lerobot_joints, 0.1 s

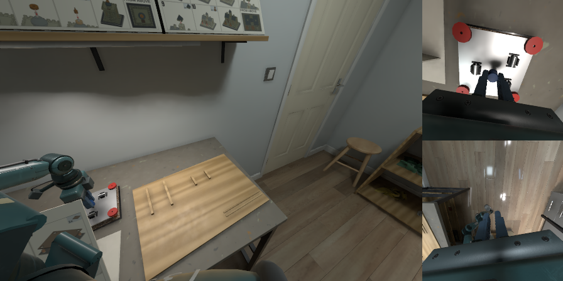R joints 102 102 -85 119 -84 106 -132, 286 -467 281, 0 -1 -100, -50 -87 1, 12. L joints 92 106 -118 98 86 -65 -51, 248 584 63, -1 0 -100, 69 72 -1, 21. Torso joints 437. Base. Camera 112 29 582, 77 27 -58, 33 -94 0
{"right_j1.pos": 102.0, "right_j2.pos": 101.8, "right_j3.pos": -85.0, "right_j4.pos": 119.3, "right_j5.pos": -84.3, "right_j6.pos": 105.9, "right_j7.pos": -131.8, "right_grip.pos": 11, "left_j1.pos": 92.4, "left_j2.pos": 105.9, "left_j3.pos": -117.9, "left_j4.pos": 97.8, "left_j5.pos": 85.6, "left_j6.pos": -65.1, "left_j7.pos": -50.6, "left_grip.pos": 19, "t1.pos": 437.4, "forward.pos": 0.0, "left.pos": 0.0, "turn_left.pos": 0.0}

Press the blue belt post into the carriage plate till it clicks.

{"right_j1.pos": 102.0, "right_j2.pos": 101.8, "right_j3.pos": -85.0, "right_j4.pos": 119.3, "right_j5.pos": -84.2, "right_j6.pos": 106.0, "right_j7.pos": -131.7, "right_grip.pos": 11, "left_j1.pos": 91.8, "left_j2.pos": 104.9, "left_j3.pos": -119.4, "left_j4.pos": 97.0, "left_j5.pos": 85.8, "left_j6.pos": -63.0, "left_j7.pos": -50.5, "left_grip.pos": 12, "t1.pos": 437.4, "forward.pos": 0.0, "left.pos": 0.1, "turn_left.pos": 0.0}
